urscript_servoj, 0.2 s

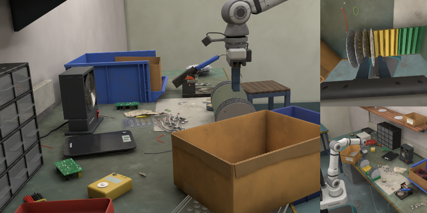R joints -31 11 100 -1 69 14, 462 243 933, 0 -1 -100, 30 -96 1, 19. Torso joints 296. Camera 250 1390 1201, 36 -89 -27, -93 -36 -5
servoj([-0.5487, 0.1853, 1.7480, -0.0130, 1.2098, 0.2529])
rq_move(210)
set_torso([0.296])

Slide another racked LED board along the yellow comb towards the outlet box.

sync()
